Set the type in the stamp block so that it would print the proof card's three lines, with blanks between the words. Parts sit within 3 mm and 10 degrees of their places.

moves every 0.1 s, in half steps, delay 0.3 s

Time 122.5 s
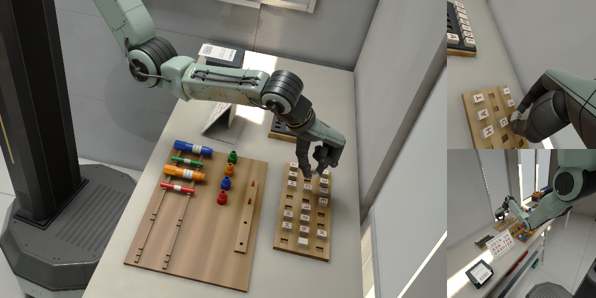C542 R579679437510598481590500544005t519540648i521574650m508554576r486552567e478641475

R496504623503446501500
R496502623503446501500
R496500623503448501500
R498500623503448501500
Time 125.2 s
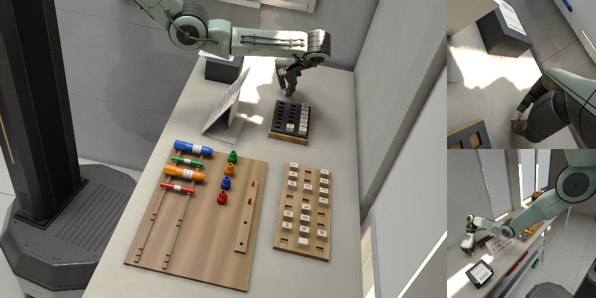C542 R577694540519598509462499592006t519539648i521575650m508554576r486552567e497633509

Rt500497500i499503500
Rt500496500i499504500
Rt500496500i499502500m500500502r500499502
Ri500501500m500501505r500498506
Rt501498500m500499505r500497508
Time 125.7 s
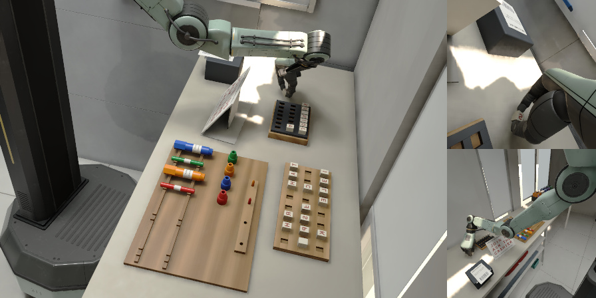C542 R577694540519598509462499592009t519537648i521577650m508554576r486552567e497633509

Rm500498509r500498508
Rm500499505r500499506
Rm499502504r500500504
R500498500m500500503
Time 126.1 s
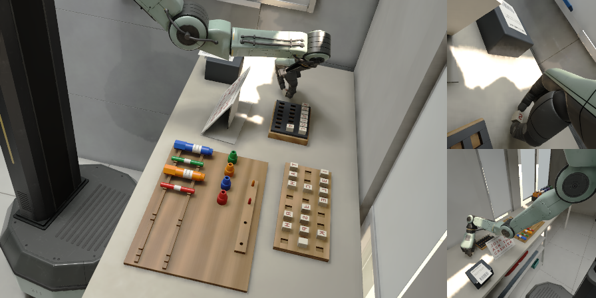C542 R577694540519598509462499592014t519534648i520579650m508554580r487549573e497633509

R500490500m500499504
R500480500
R498472501
R500470500
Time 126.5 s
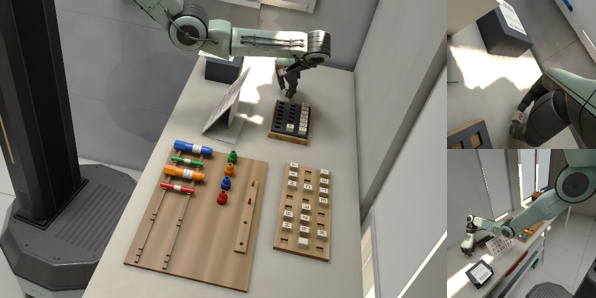C542 R577694540519598509462499592014t520533648i521580650m508553587r487548579e497633509

R500476500501510502500
R501482502502524504500
R501492502503544505500
R501496502502560510500
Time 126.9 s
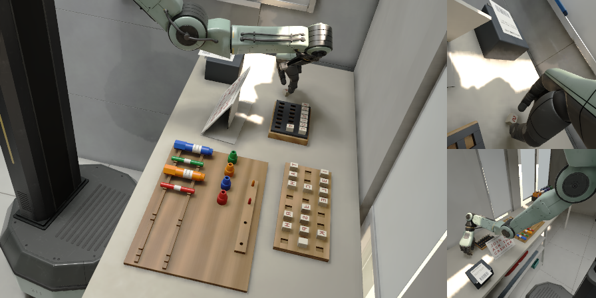C542 R577689540519598509462499592014t520533648i521580650m508552589r487548579e497633509

R501498502502572510500
R501500502504576509500
R501502502504576509500
R501500502504574509500
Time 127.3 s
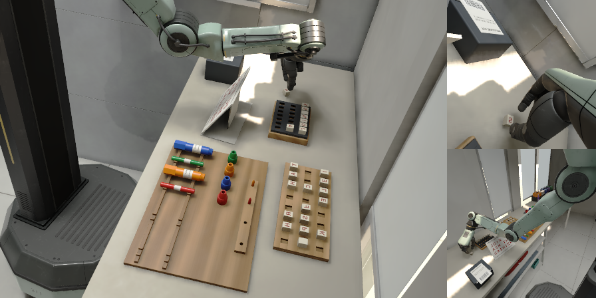C542 R577686540516599505492496600014t520533648i521580650m508552589r487548579e490639509

R501500502503572507500t500501500i500499500
R501500502503568507500t500502500i500498500
R501500502503566505500t500499500i500501500
R501500502503568505500t499500500i500499500
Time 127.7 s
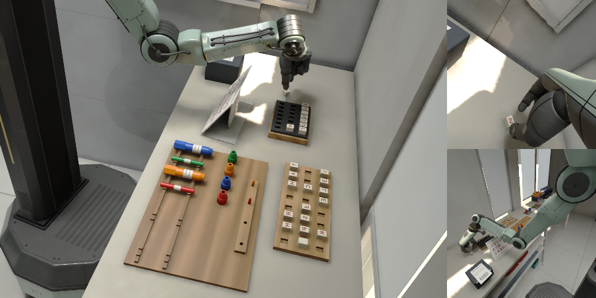C542 R577686540509600500549496587014t520533648i521580650m508552589r487548579e478649511

R501500502502568504500t500505499i500495499m500500499r500500499
R503500501502566504500t500511498i501490498m500500496r500500496
R501502502502566504500t500499500i500501500m500500501r500500501
R501500502499568503500t500496501r500500502
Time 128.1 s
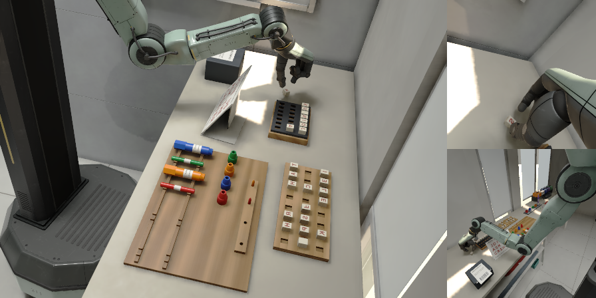C542 R577686540503600499589497545013t519533648i521579650m508552589r487548579e468654515

R501500502499568503500i499505501
R501500502501568502500
R501500502498568501500
R501502502498572501500
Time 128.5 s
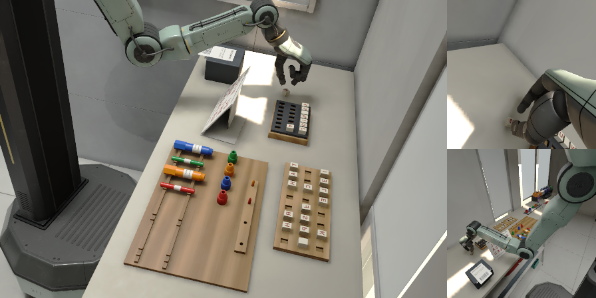C542 R577686540501600500600499502009t519536648i521576649m508552589r487548579e466654519

R499502503498574501500
R501502502498574501500
R501504502498570501500
R501508502499564503500
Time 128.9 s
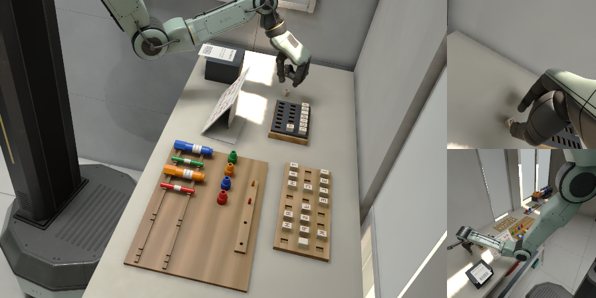C542 R577686541500600500583500445012t520534648i521578650m508552590r487548580e472650528

R500514500499546503500
R500518500498524501500
R497514499500510500500
hold
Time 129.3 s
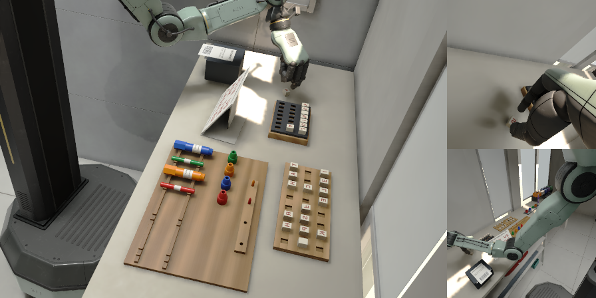C542 R578687541500600500550500413012t520534649i521578650m508552590r487548580e480644533

hold
hold
hold
R499500498
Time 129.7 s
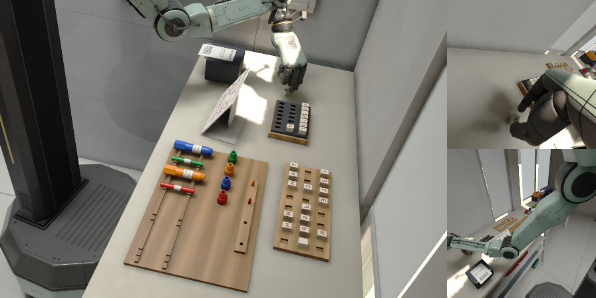C542 R577690541500600500539500408012t520534649i521578650m508552590r487548580e482642535

R498506496
R497512499
R498516501
R500516500t500502500
R500510500t500505500i500497500
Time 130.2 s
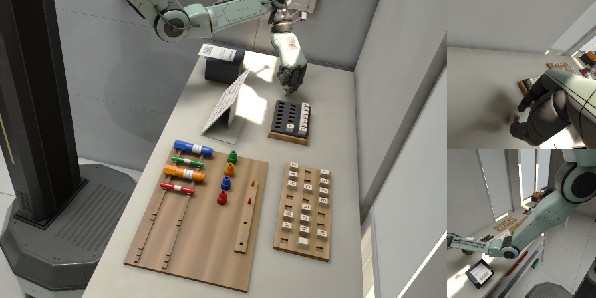C542 R577691540500600500540500408012t520534649i521578650m508552590r487548580e482642535

R500504500
Rt500504500i501496500
Rt500504500i501496500
Rt500502499i500498499m500500499
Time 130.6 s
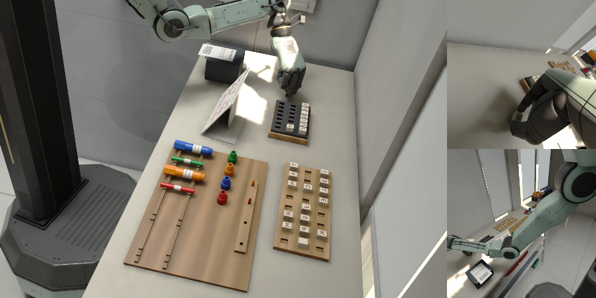C542 R577693540500600500540500408008t520537649i521576650m508552590r487548580e481642534

Rt501507498i501494498m500500497r500500497
Rt501511496i501489496m500499496r500500496
Rt501511497m500500496
Rt501511497m500500496r500500496
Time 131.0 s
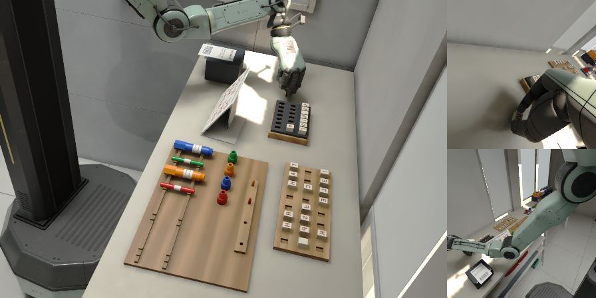C542 R577693540500600500540500408006t520539649i521575650m508552589r487548580e481642534

Rm500500496
Rm500500496r500500497
R500496500m500500496r500501497
R500484500
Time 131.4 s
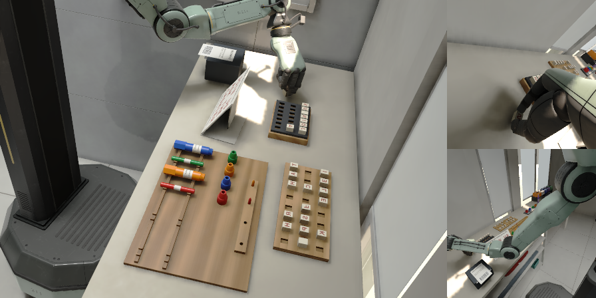C542 R577693540500600500540500408004t520540648i521574649m508552584r487549575e481642534

R500468500m500500496r500501497
R499458498
R499456494499496503500m500501497r500501497
R500458471498484501500
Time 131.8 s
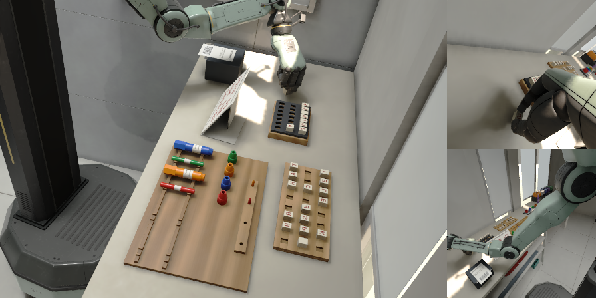C542 R577691540500600500540500408004t520540648i521574649m508552580r487549571e481642535

R499462445499470498500
R494480417499456498500m500501499r500501499
R493492397499446498500
R493500391498442496500
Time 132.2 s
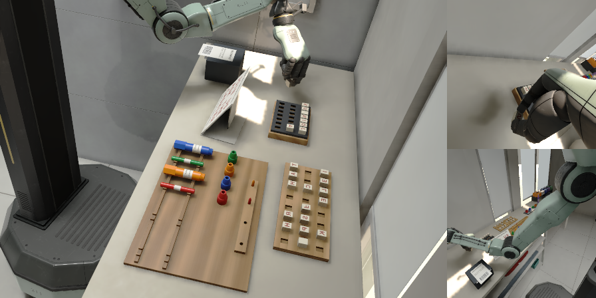C542 R577681534500600499551499414004t520540648i521574649m508553576r487551568e479645531

R493500392498442496500
R493502397496444497500
R495500401496446497500
R495504418498456496500
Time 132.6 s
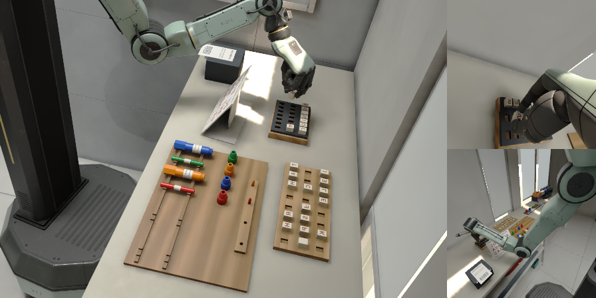C542 R576680511502600499582498443005t520540648i521574649m509554575r486551567e467654516

R497512442499470498500
R498514468499484498500
R499508489499494498500
hold
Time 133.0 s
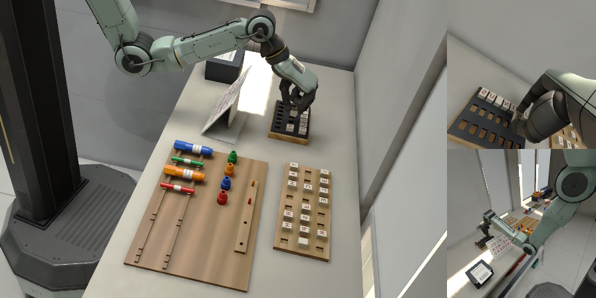C542 R575681493504600499596496473005t520540648i521574649m509554575r486551567e462656506

R500500500
hold
hold
R496510502
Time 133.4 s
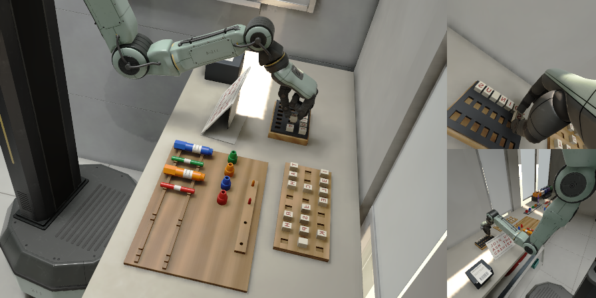C542 R575682492505600499597495475005t520540648i521574649m509554575r486551567e462657506

R492520502500502500500
R494522501
R498518501
R500516500
R500512500
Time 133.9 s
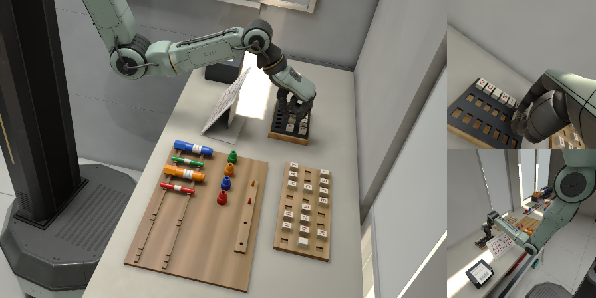C542 R574685492505600499597495474005t520540648i521574649m509554575r486551567e460657506

R500508500
hold
hold
R500508500
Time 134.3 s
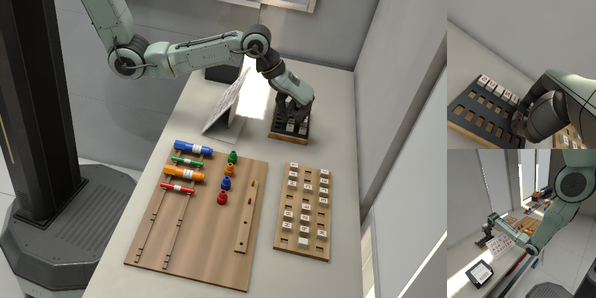C542 R574687492505600499597495474005t520540648i521574649m509554575r486551567e459658506

R500510500
R500510500
R500510500t501508498i501493498
R500508500t500503499i500498499
R500504500t500499500i500501500
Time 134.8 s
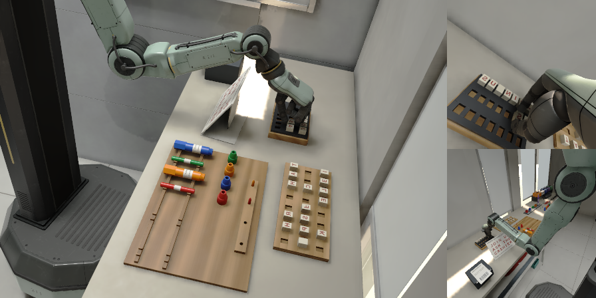C542 R574688492505600499597495474005t520540648i521574649m509554575r486551567e459658506

R497502499
R497500499t500499500i500501500
Ri500501500
R498496501
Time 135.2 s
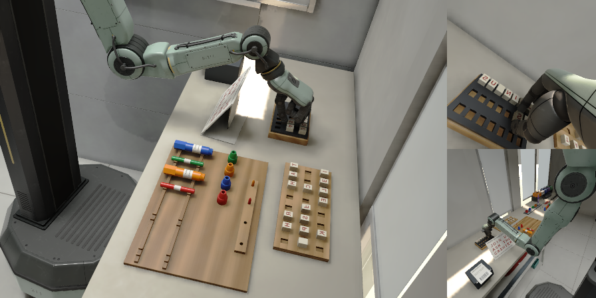C542 R574688492505600499597494474006t520539648i521574649m509554575r486551567e459658506

R498478501
R501462493
R503460465t500498500m500499502r500499502
R506470433499500503500t500497500i500501500m500499507r500498506
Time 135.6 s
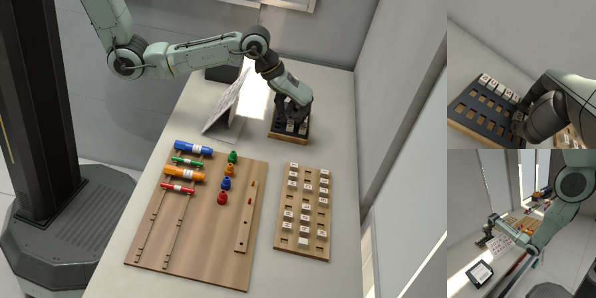C542 R573687492505600499597495474008t520538648i521577649m509554575r486551567e459658506

R510484405497500504500i500501501m500499510r500499506
R511494388497498504500m499499509r500499507
R512500384497498504500i499501501m499500506r500499506
R510500385496500502500t500501500i500499500m499500505r500499506
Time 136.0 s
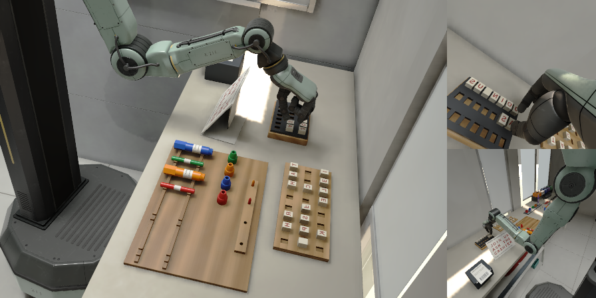C542 R574680485505600498597495475009t520537648i521576649m509553578r487550570e462656503

R511498387496500502500t500502500i500497499m500500503
R511498387495500503500t501506499i501493498m500500499r500500499
R512500386t500499500i500499500m500501500r500500501
R512500386496500502500t500502500i500497500m500500499r500500499
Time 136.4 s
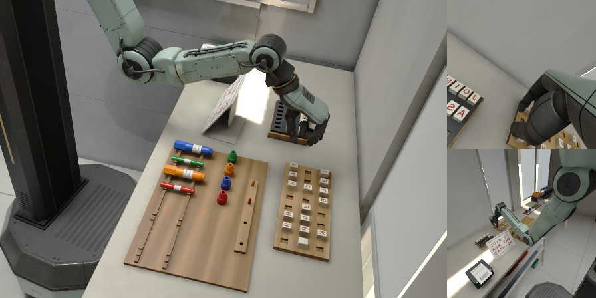C542 R577680456502600496597497476010t520536648i521577650m508552589r487549579e471650490

R510498385495500503500t500506498i501494498m500500497r500500497
R511498387t500499501i500502501m500500501r500500501
R511500387496500500500i499505501
R512502388494500501500
